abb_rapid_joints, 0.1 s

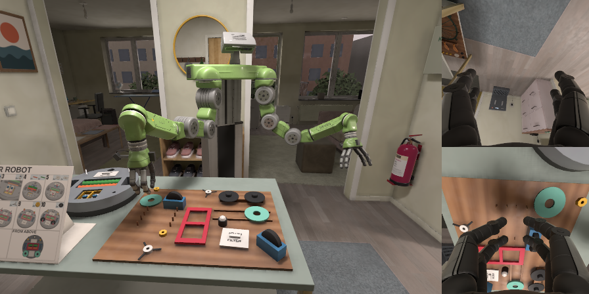R joints 55 25 68 21 118 152 -87, 381 -618 128, 2 2 -100, -86 51 0, 26, tips 18 -21 146, 18 21 147, -18 21 146, -18 -21 146. L joints 37 14 33 73 154 131 -6, 551 455 34, 41 -14 -90, 32 95 0, 126, tips 18 74 147, 18 -74 147, -18 -74 147, -18 74 147. Torso joints 602. Base. Camera 1118 -730 506, -82 48 -31, 51 86 -1
T_ROB_R: MoveAbsJ [55.1,25.0,67.7,20.6,118.2,152.0,-87.3], vmax, fine, tool0;
T_ROB_R: g_MoveTo 26.4;
T_ROB_R: Set_thumb [18.3,-21.1,146.3];
T_ROB_R: Set_index [18.4,21.3,146.9];
T_ROB_R: Set_middle [-18.4,21.3,146.3];
T_ROB_R: Set_ring [-18.4,-21.3,146.5];
T_ROB_L: MoveAbsJ [37.2,13.6,33.5,72.6,153.8,130.7,-5.6], vmax, fine, tool0;
T_ROB_L: g_MoveTo 126.1;
T_ROB_L: Set_thumb [18.4,74.0,146.6];
T_ROB_L: Set_index [18.4,-74.0,146.6];
T_ROB_L: Set_middle [-18.4,-74.0,146.6];
T_ROB_L: Set_ring [-18.4,74.1,146.5];
Set_torso [602.3];
Set_base [0.0,0.0,0.0];

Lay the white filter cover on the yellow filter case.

T_ROB_R: MoveAbsJ [50.0,24.5,69.3,19.2,119.6,152.2,-80.7], vmax, fine, tool0;
T_ROB_R: Set_thumb [18.3,-20.8,146.3];
T_ROB_R: Set_index [18.4,21.1,146.9];
T_ROB_R: Set_middle [-18.4,21.5,146.4];
T_ROB_L: MoveAbsJ [37.2,14.0,32.9,73.2,153.5,131.3,-5.8], vmax, fine, tool0;
Set_torso [600.7];
